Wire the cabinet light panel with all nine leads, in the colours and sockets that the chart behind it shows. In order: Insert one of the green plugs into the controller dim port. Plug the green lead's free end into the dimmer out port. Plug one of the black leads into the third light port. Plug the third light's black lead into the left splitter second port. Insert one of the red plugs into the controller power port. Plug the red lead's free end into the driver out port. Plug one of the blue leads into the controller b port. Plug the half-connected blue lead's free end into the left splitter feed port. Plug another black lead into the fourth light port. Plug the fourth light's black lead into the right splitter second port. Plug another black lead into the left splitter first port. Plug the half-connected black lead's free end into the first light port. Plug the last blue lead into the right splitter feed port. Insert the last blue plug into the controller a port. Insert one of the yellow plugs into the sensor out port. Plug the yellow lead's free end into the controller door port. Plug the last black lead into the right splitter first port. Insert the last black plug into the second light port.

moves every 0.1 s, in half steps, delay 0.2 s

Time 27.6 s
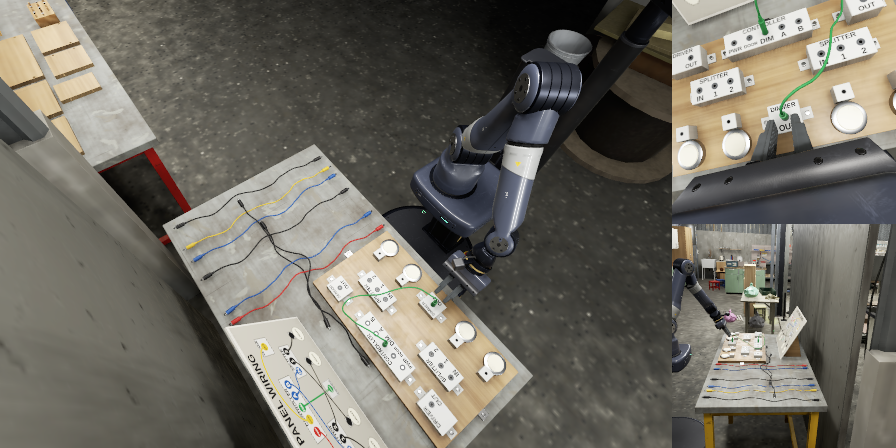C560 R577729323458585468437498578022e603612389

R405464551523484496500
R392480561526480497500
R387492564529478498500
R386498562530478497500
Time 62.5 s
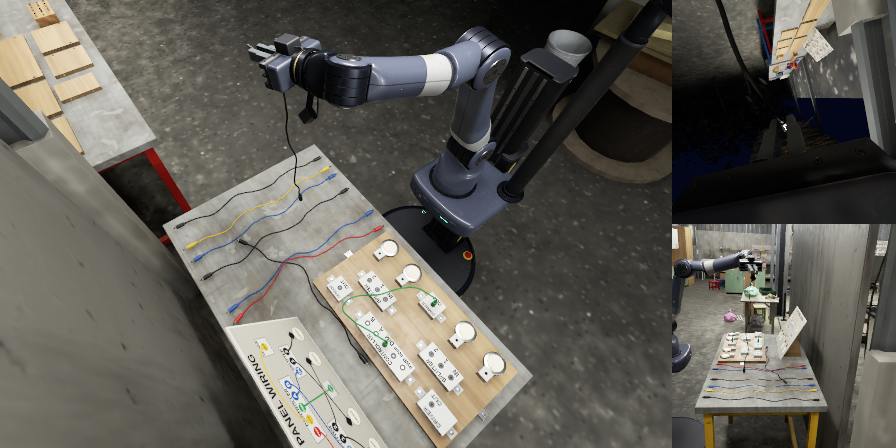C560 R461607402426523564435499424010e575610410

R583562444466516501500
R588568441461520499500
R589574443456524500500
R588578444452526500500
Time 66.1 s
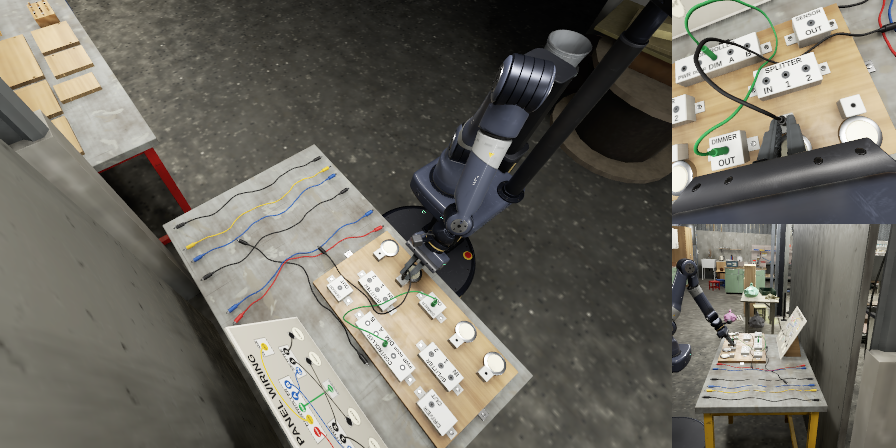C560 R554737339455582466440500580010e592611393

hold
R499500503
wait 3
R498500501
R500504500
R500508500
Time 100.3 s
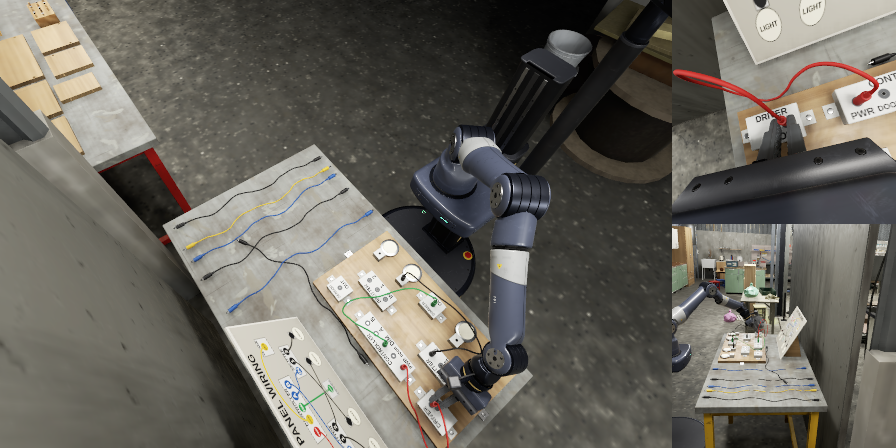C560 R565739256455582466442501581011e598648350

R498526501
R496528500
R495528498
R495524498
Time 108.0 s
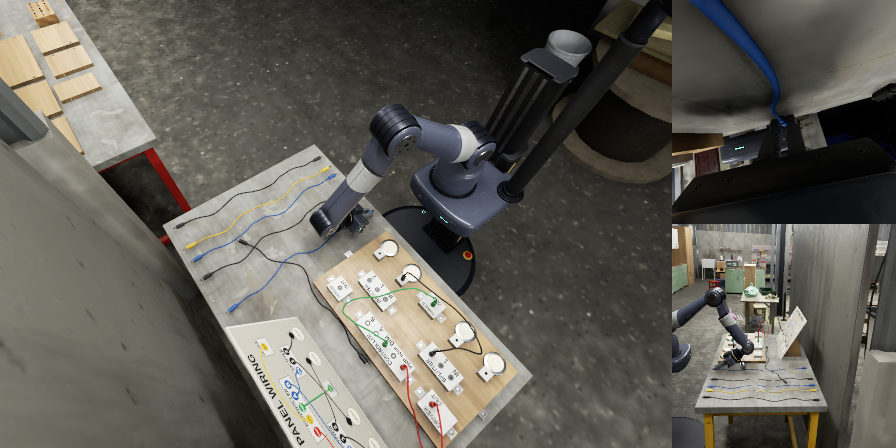C560 R533751402565557550439500579011e536646394

R539410492489500513500
R553406488485500518500
R560404484482500522500
R563404481482502524500
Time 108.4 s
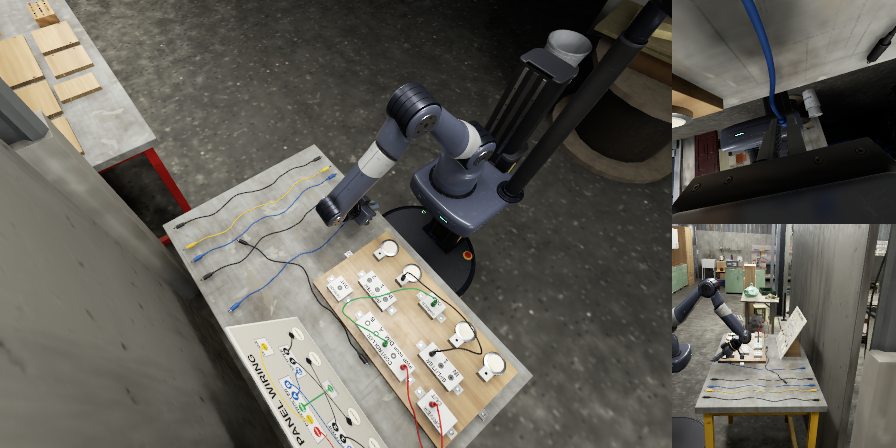C560 R537736401561564547439500579011e547631398

R559408471479502528500
R548414447476500530500
R533422420473500534500
R509446394471502537500
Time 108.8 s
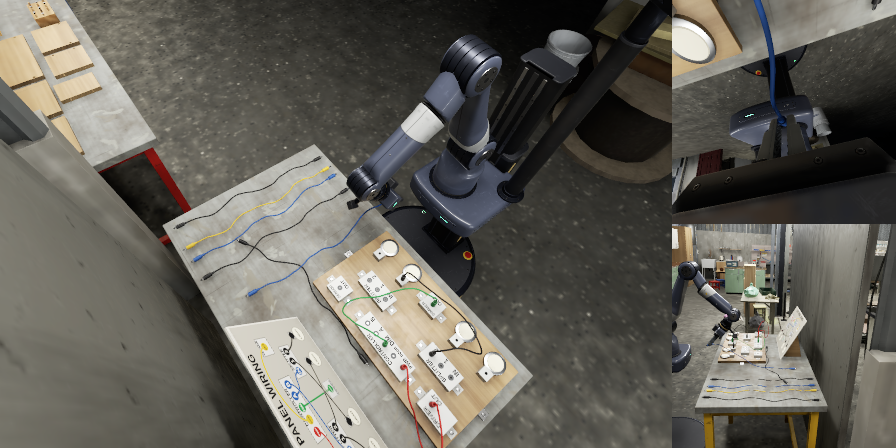C560 R550716396547580537439500579011e574611409

R485472380469502538500
R468492374469500538500
R457506371467500539500
R453512373466500542500
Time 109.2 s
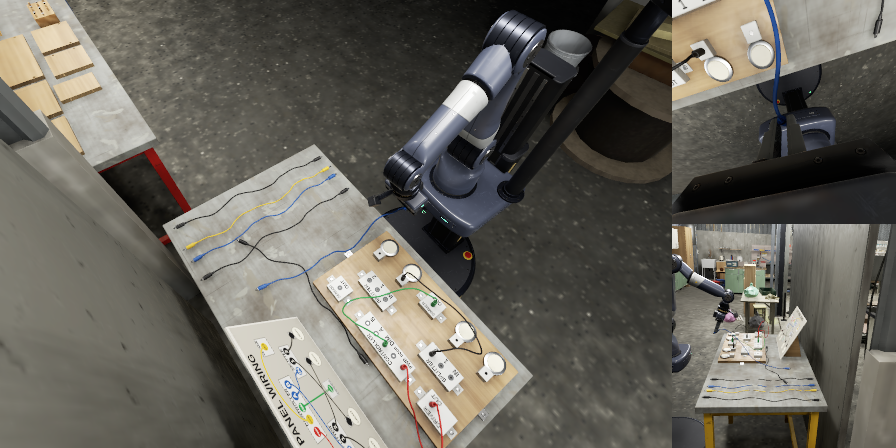C560 R553704375523596519439499579011e591605415

R451514374468500541500
R452516371468500541500
R452520375469502538500
R455528376471500535500
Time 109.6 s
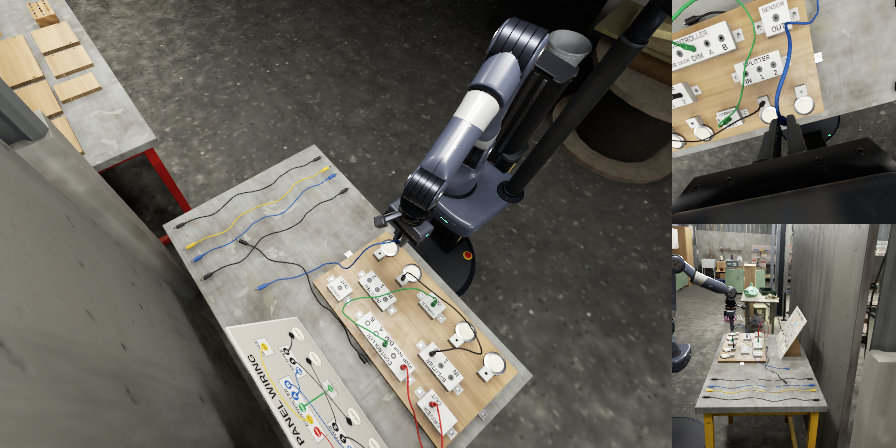C560 R544705347494600496439499579011e591606410

R458542381473500534500
R464572403477500532500
R473596428479500528500
R475598452486500520500
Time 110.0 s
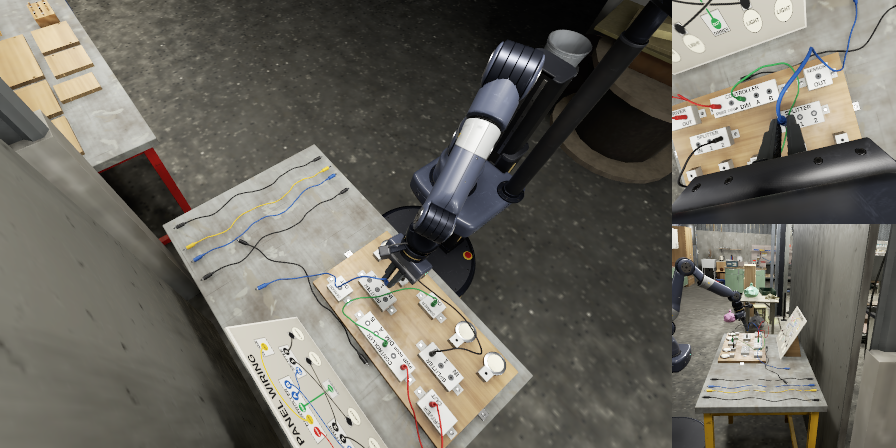C560 R535711321468592476440500580011e587610397

R475584468490498510500
R475562480494498506500
R480542488
R488522495
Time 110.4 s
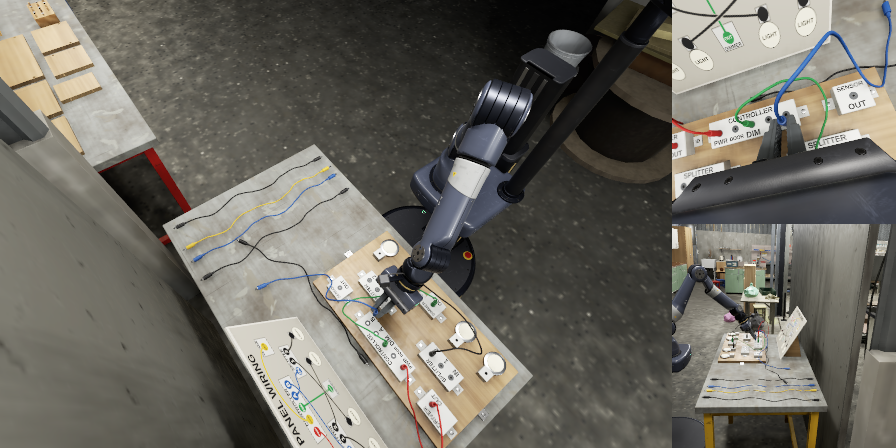C560 R530730309456583466440500580011e581620381

R495510498
hold
R499500503
hold
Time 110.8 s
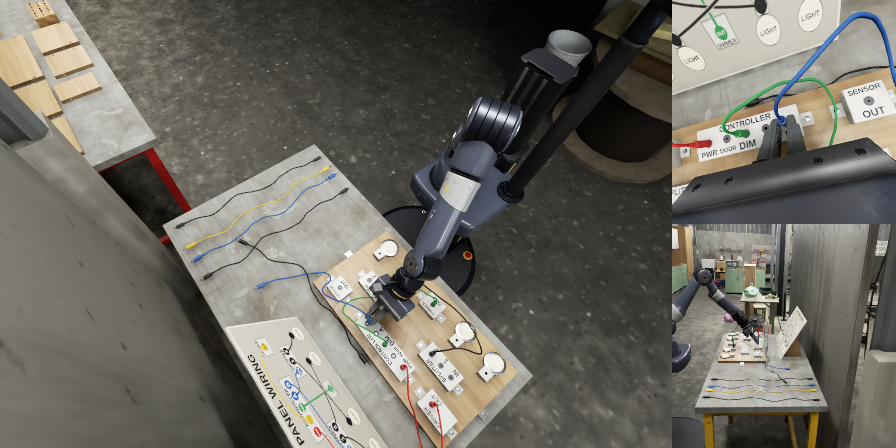C560 R527736306455582465440500580011e578624377

R499500503
hold
hold
hold
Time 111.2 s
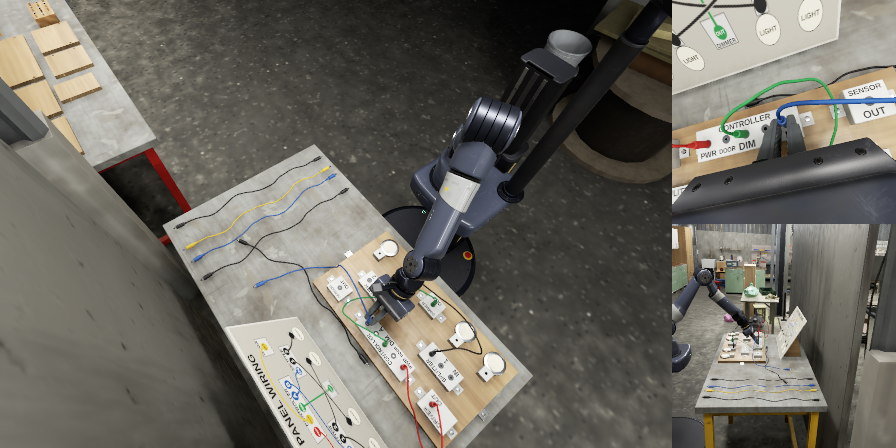C560 R527737306455582465440500580011e578624377

hold
hold
R499496503
hold
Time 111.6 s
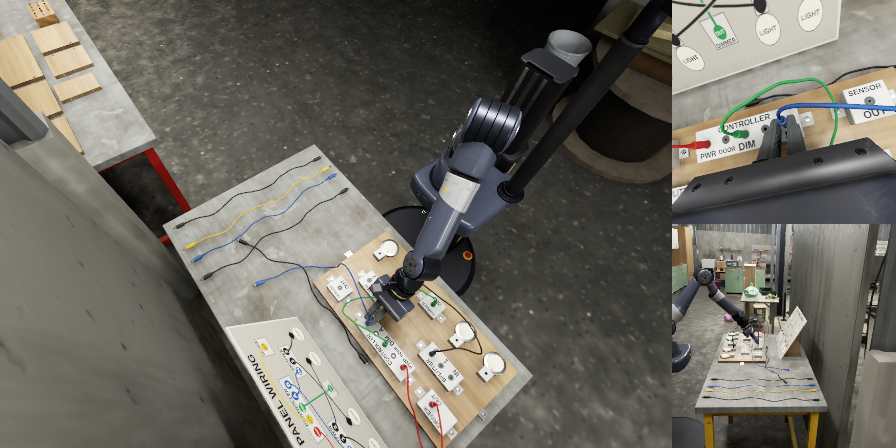C560 R527737306455582465440500580011e578624377

R499498503
hold
hold
hold
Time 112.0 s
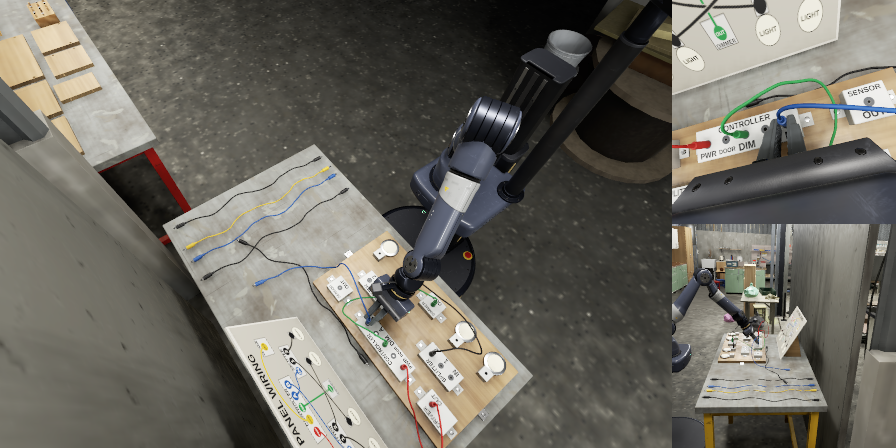C560 R527737306455582465440500580011e578624377

hold
hold
R501502502
R502504503
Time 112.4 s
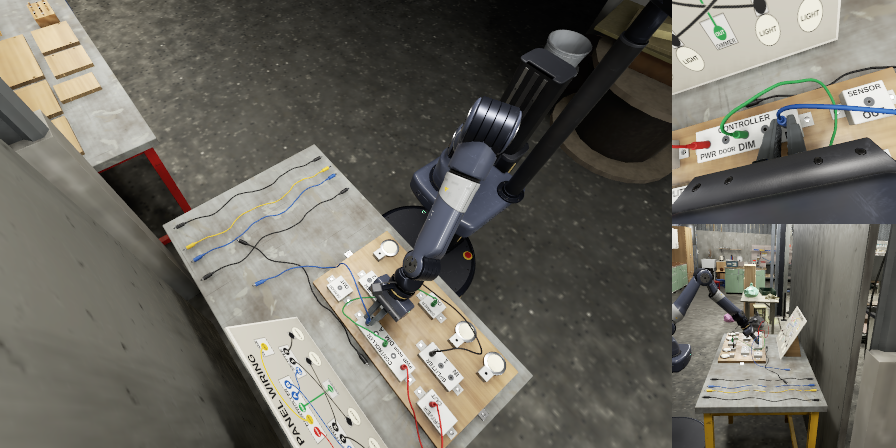C560 R527737306455582465440500580011e578624377

R501508502
R501510502
R501510502
R499512503
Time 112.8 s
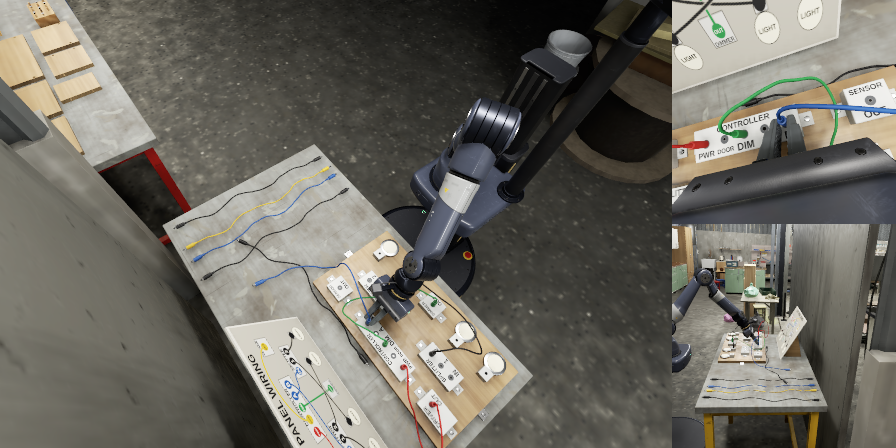C560 R527738307455582465440500580011e578625376

R499518503
R498524501
R497528499
R497524499
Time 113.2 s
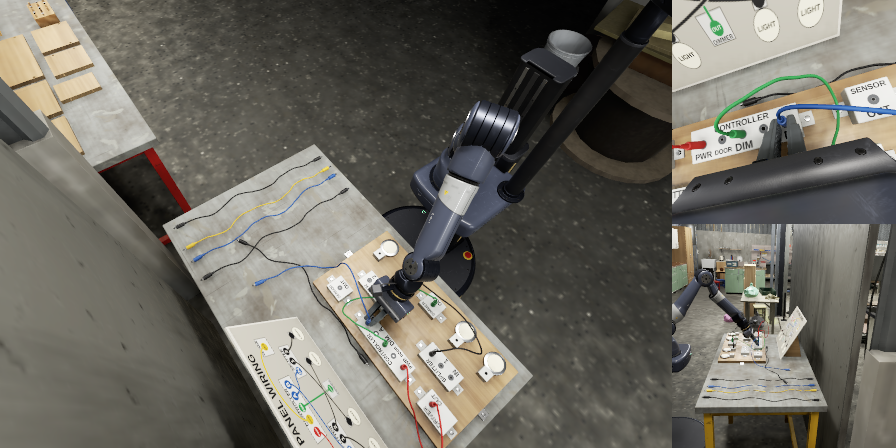C560 R527739306454582465440500580011e577625375

R497524499
R497522499
R498510501
R499500503
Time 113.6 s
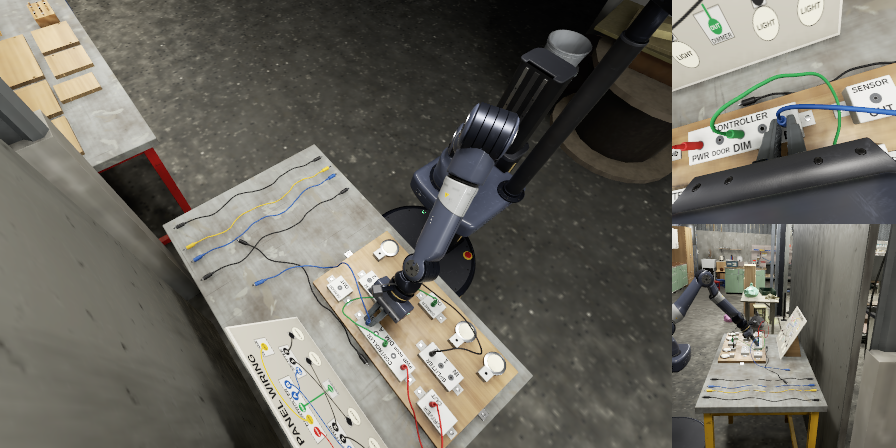C560 R527741306453581465440500580011e577626374

R501496502
hold
hold
R501496502500500500511
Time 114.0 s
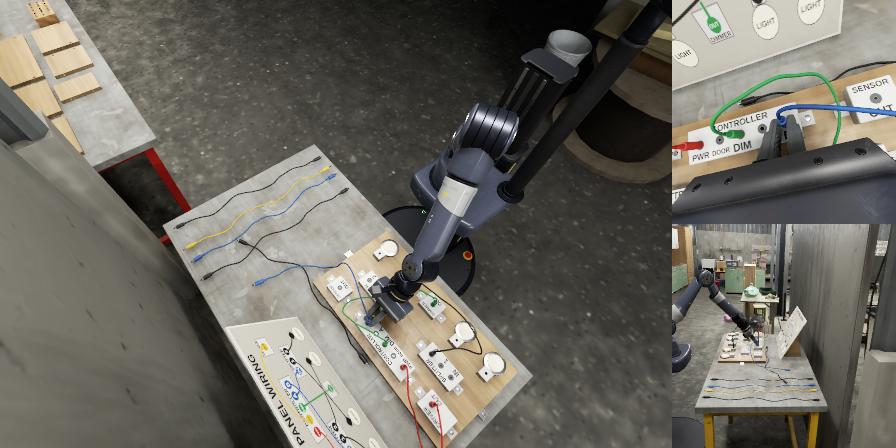C560 R527741306455582465440500580011e577626375

hold
hold
hold
hold
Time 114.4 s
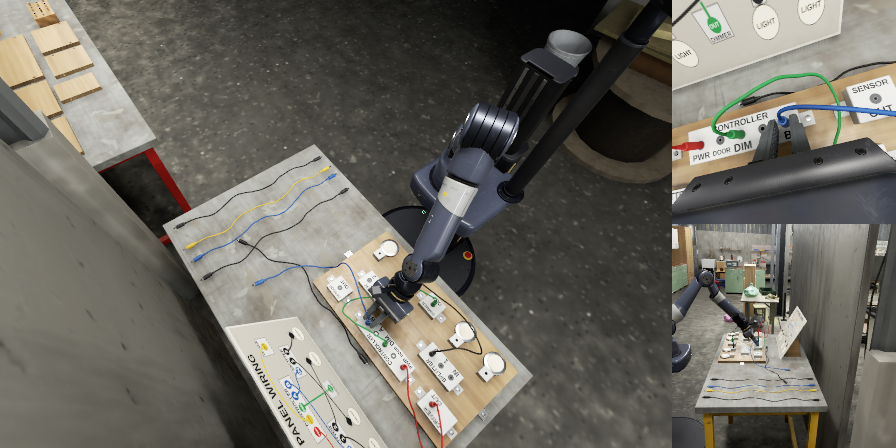C560 R527740306455582466440500580022e577626375

hold
R509478511
R514454517501500502500
R515430522510490506500
R507420524521478509500
R478426526528468514500
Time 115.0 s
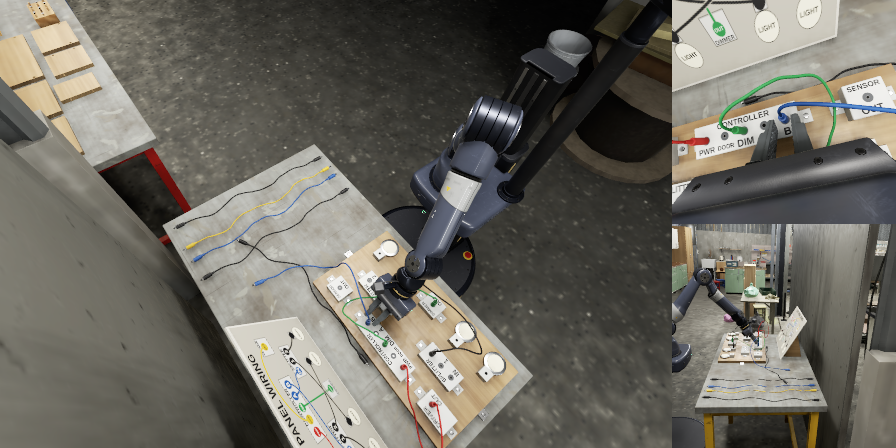C560 R528736308454582466440499580022e580623378

R447440528535460517513
R428464531540456519500
R422480533541454520500
R424490532542454522500
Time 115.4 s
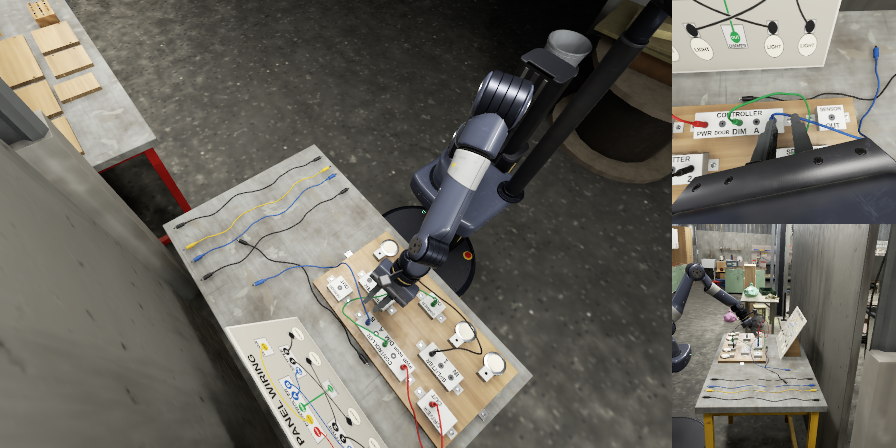C560 R524720313453584472425479562023e582616387

R427494530542456522500
R432496529541456520500
R432498529541454520500
R433498528542454522500
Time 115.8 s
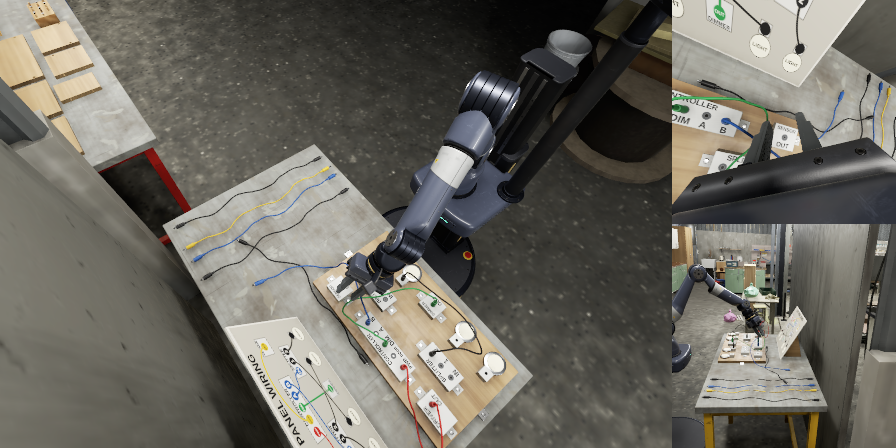C560 R510718319449584480415455529035e576618387

R437498527540456521500
R437498527541454520500
R437496527540456521500
R438498528541456523500
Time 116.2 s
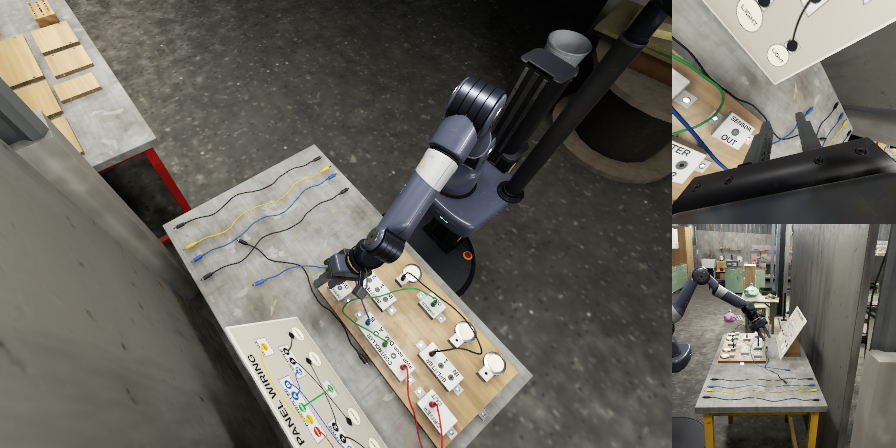C560 R493718325441580488423440478035e571621386

R436500529542454522500
R435502527541456520500
R433504528541456520500
R432506529540456521500
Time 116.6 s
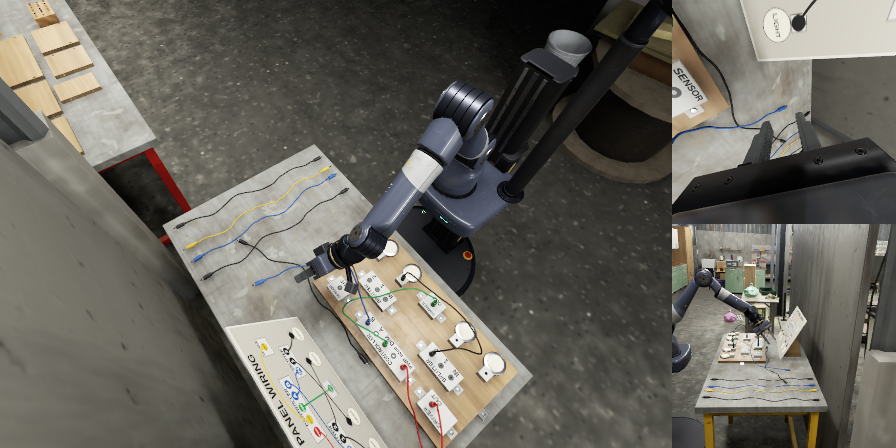C560 R479718331432573490448443436035e565624387

R430514530540454521500
R432524529541456520500
R433538528541456520500
R447554521536460519500
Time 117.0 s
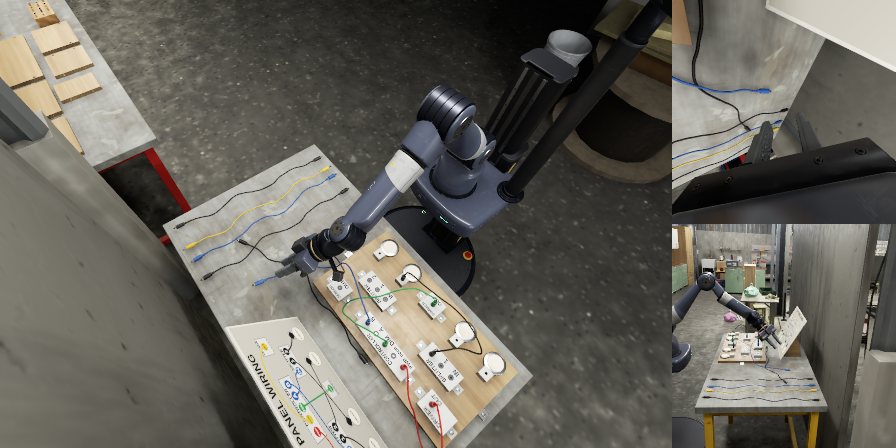C560 R464720337426566487482462409035e557628388

R464566513530464517500
R472570504527470515500
R474566499520476512500
R481550495511486507500
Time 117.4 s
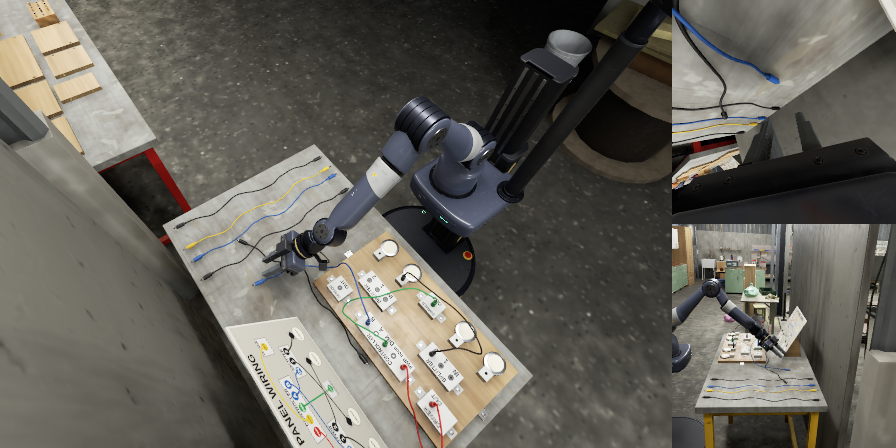C560 R452732341422559481515488402035e547637388

R486536496
R492518498
R497506499
R500500500
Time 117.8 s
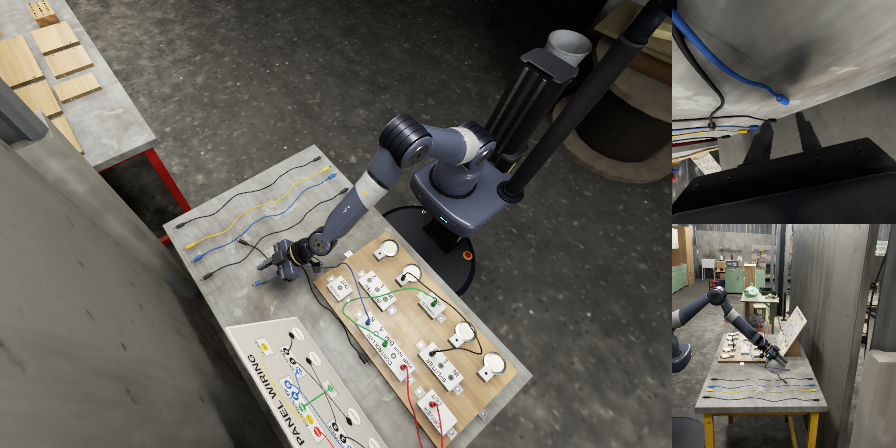C560 R448744340421557478526499404035e541646386

hold
hold
hold
R495510496502500499492
R491522489
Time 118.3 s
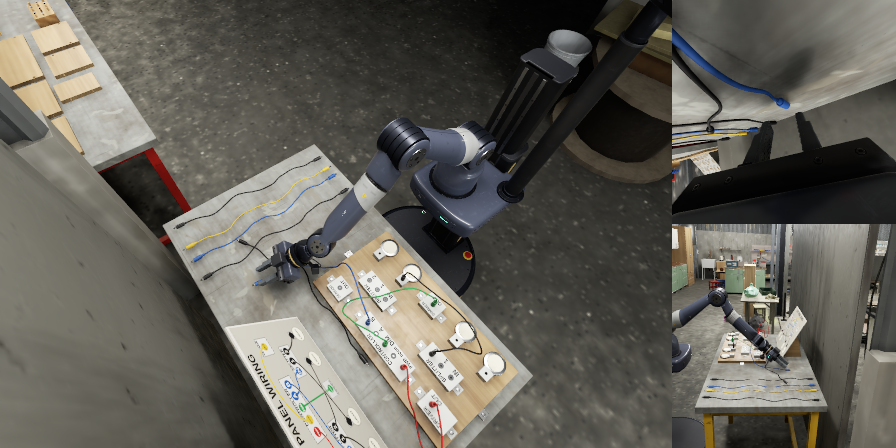C560 R447745340421557478526499403035e540648385

R492526491
R499522498
R501514502
R501510502
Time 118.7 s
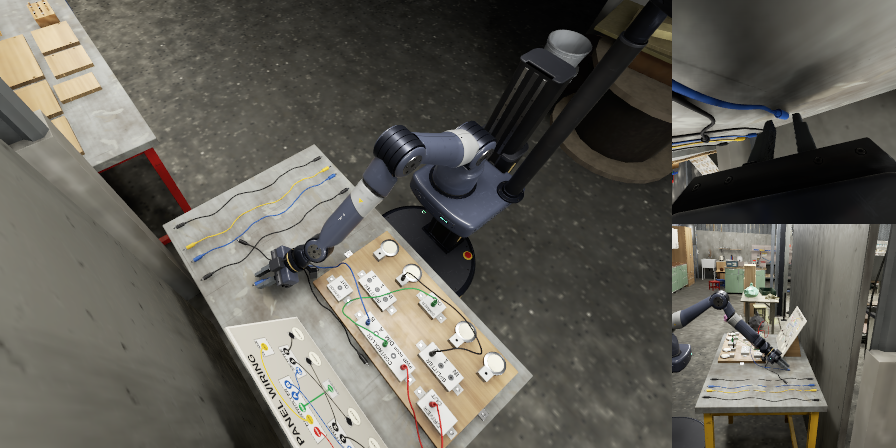C560 R445750338421558479526500403027e538652384

hold
hold
R501500502500500500473
hold
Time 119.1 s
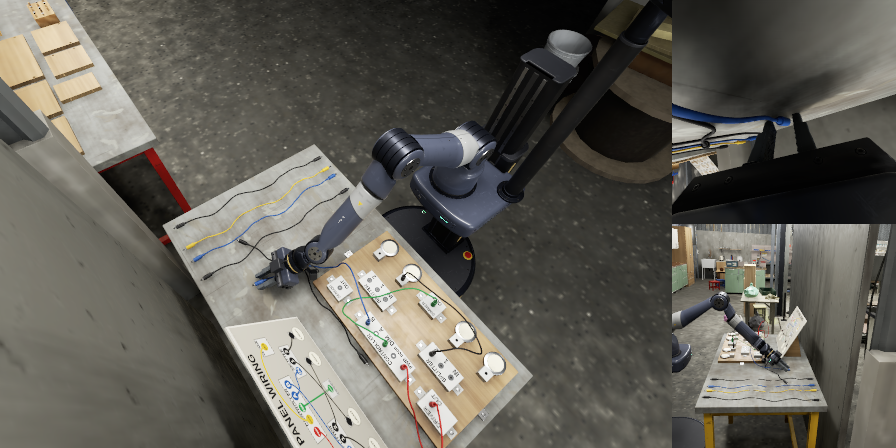C560 R445751338421558479526500403027e538653383

hold
hold
hold
hold
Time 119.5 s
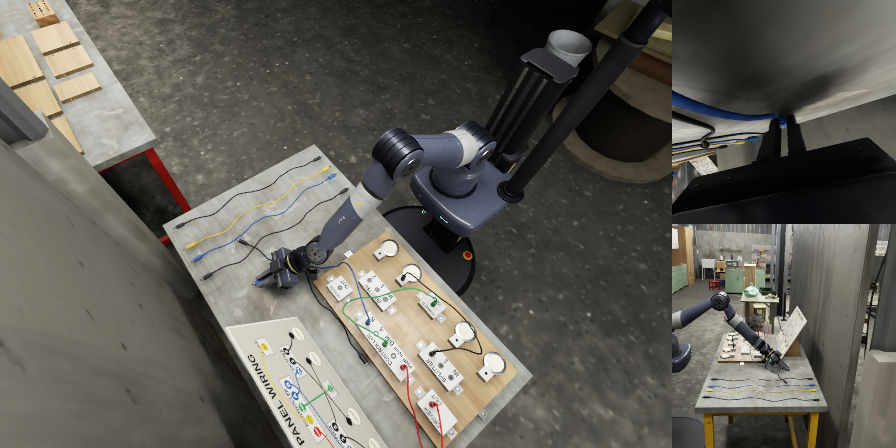C560 R446751338421558478526500404011e538653383

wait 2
R504474502
R505446502499502498500
R511424496493508495500
R519416494488514491500
R527402491484520488500
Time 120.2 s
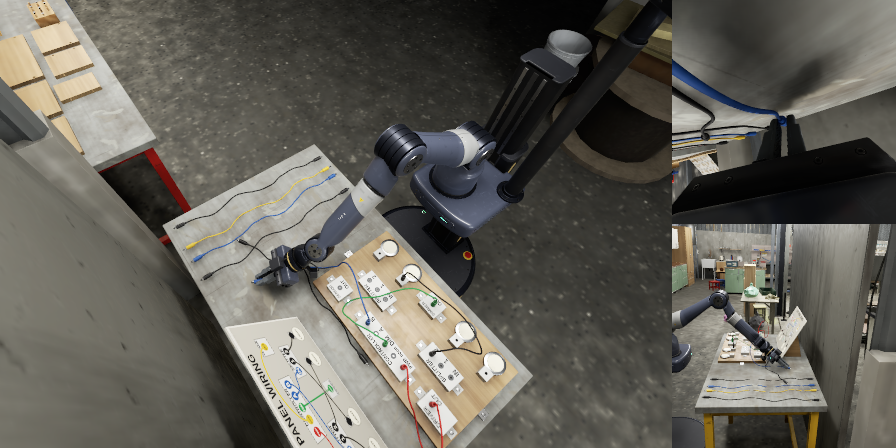C560 R446746338421558479526500403011e539649384

R537398488480524488500
R556396477475528484500
R577408470470532480500
R597432461468536479500
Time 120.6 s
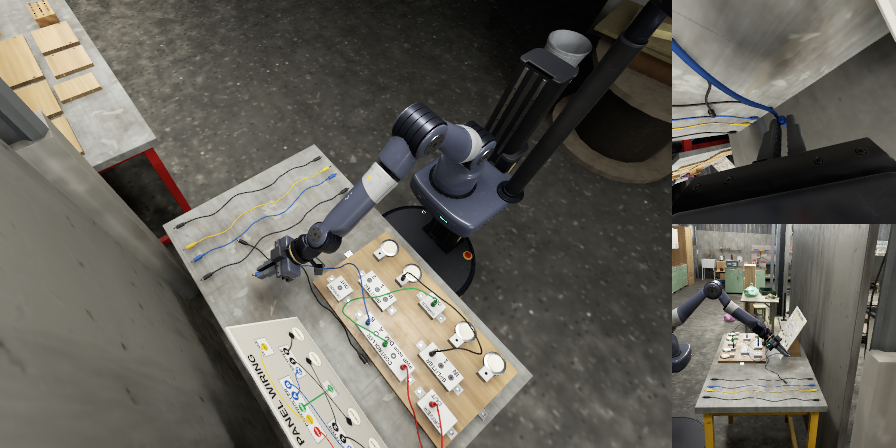C560 R450729336423561482514489402011e549636386

R611454453467540478500
R619474451463542475500
R623488449460544474500
R621496450461544476500
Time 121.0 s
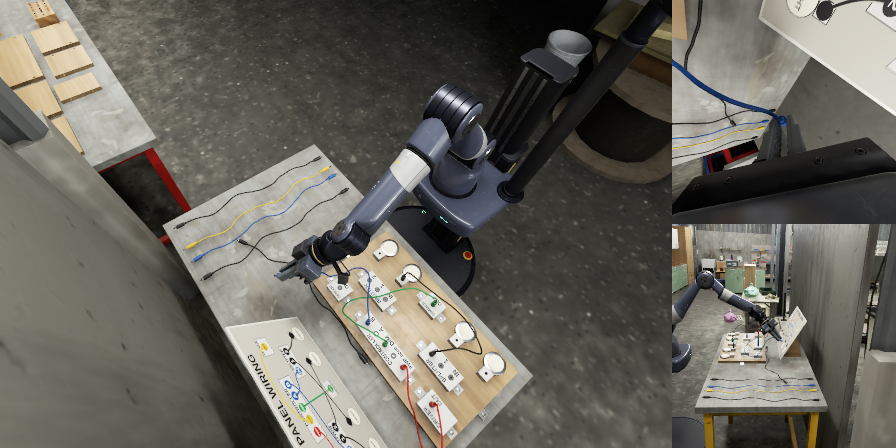C560 R471710327429569487483465408011e563625387

R621498450460544474500
R618500452459546473500
R616502453459546473500
R618502452460546474500
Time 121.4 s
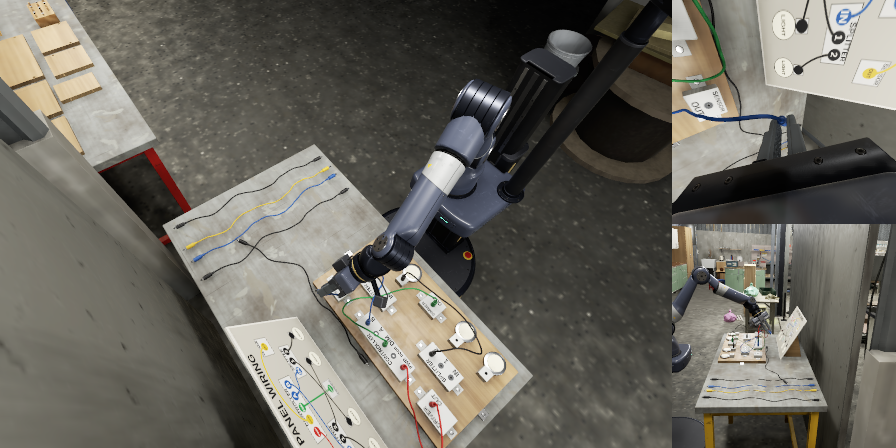C560 R498709315438577487448447433011e575620385

R615500451460544474500
R617498450460544474500
R618498452460544474500
R619500451460544474500
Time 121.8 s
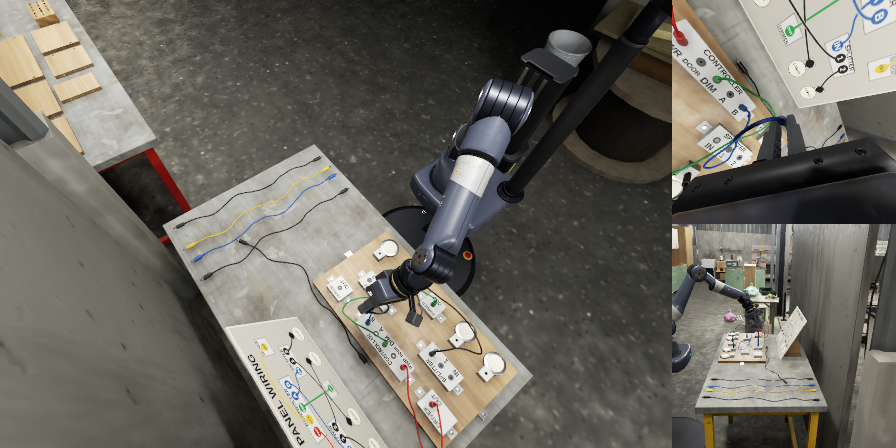C560 R523709304449584482420446473011e584618383

R623500449460544474500
R623500449461542476500
R618504449465538479500
R618512449467536478500
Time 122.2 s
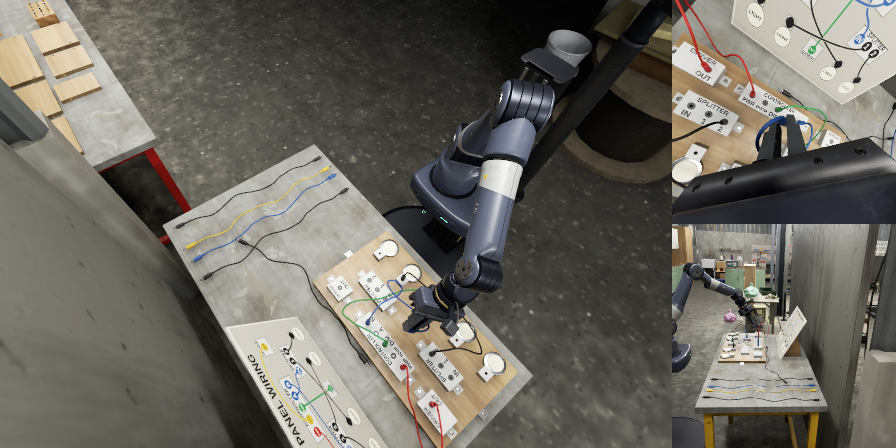C560 R550709293457586473410460516011e593617382

R611526453469534478500
R588558460472530484500
R560588464475526484500
R519594469481520488500
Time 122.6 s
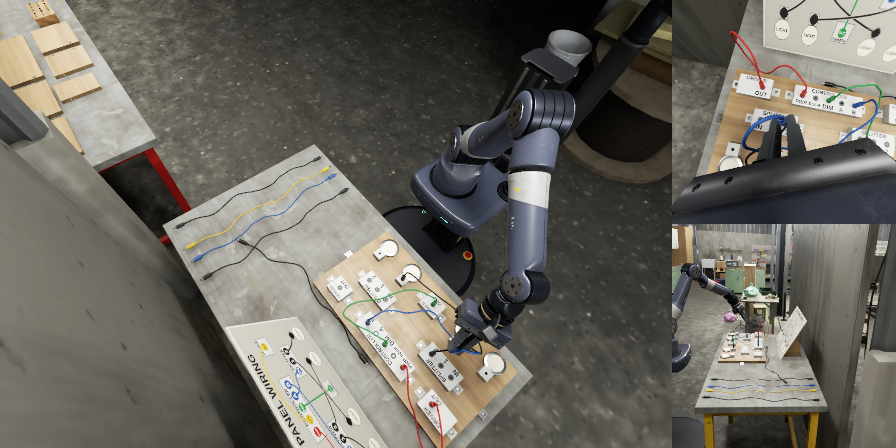C560 R572711283461585464413480545011e602619377

R491582473486514492500
R483562478
R485536486
R492518493
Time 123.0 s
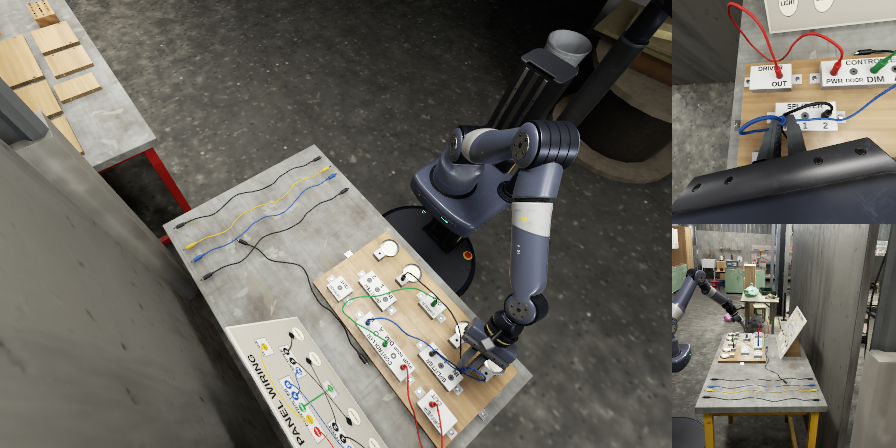C560 R583729275463582458422496562011e604628365

R496508498
R497502499
R498500501
hold
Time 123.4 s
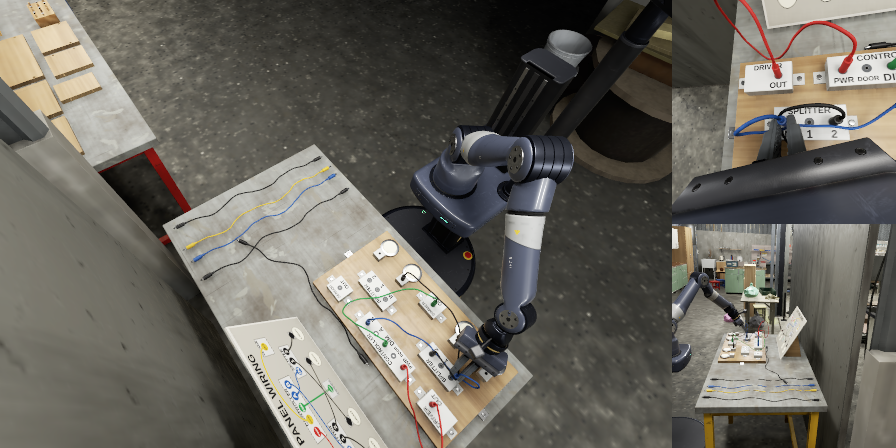C560 R580737272463582456422498563011e603632362

hold
hold
hold
R499502503
